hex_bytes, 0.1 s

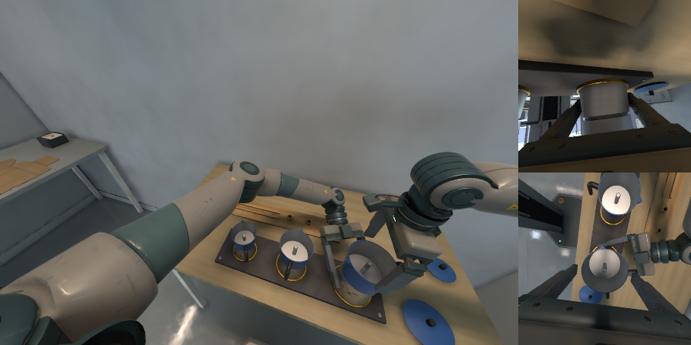R 289 437 199, 0 100 0, 28 0 96, 128. L 289 592 202, 11 48 -87, 99 1 13, 105. Base. Camera 641, 0 63 78, 100 0 0

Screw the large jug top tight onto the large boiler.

7FC7FF8007FB801542000800800800800800800422800800800
